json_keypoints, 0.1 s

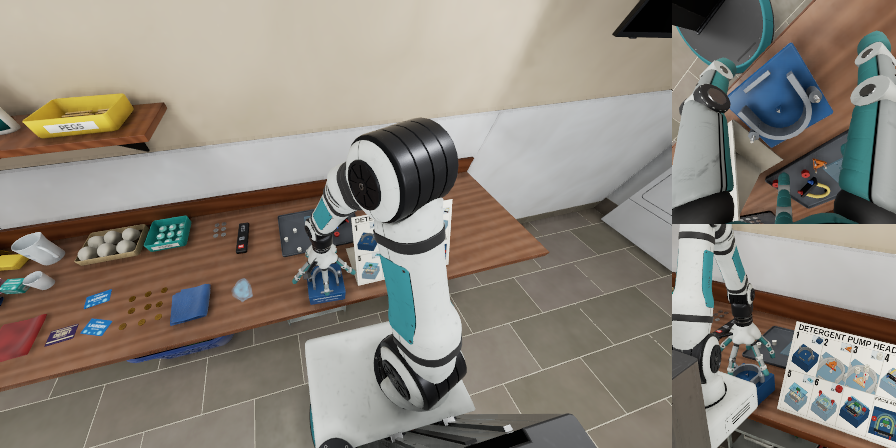R 431 129 134, 0 0 -100, 100 -4 0, 158, tips 0 -90 146, 107 -35 134, 52 73 147, -53 73 146, -105 -34 136. Base. Camera 17 171 881, 63 -14 -76, -21 -98 0
{"arm": {"points": [430.5, 129.2, 254.3, 342.1, 132.7, 133.9, 520.1, 125.1, 134.7], "thumb": [0.0, -90.3, 146.3], "index": [106.7, -34.8, 134.2], "middle": [52.5, 73.1, 146.9], "ring": [-52.8, 72.9, 146.4], "little": [-104.6, -33.8, 136.4]}, "base": [0.0, 0.0, 0.000]}

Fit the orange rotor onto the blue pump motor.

{"arm": {"points": [430.4, 129.2, 254.4, 342.0, 132.7, 134.0, 519.9, 125.0, 134.8], "thumb": [0.0, -90.3, 146.2], "index": [111.9, -36.4, 129.9], "middle": [51.7, 73.3, 146.5], "ring": [-52.2, 72.9, 146.3], "little": [-112.2, -36.4, 129.6]}, "base": [-0.2, 0.1, 0.000]}
